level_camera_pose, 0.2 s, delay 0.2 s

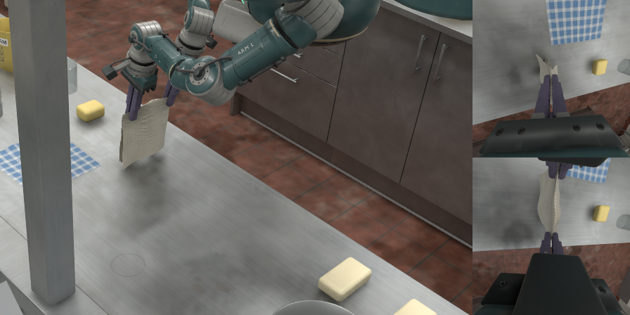R -77 926 1577, -27 96 8, -68 -25 69, 3. L -157 925 1498, -15 97 19, -68 -24 70, 4. Camera 1077, 5 56 82, 100 -9 0
R481731644473596508432475569003 L461731624485597519432476570004

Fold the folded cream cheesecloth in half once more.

R473730653467593515434466567004 L453729633478594526435466568000
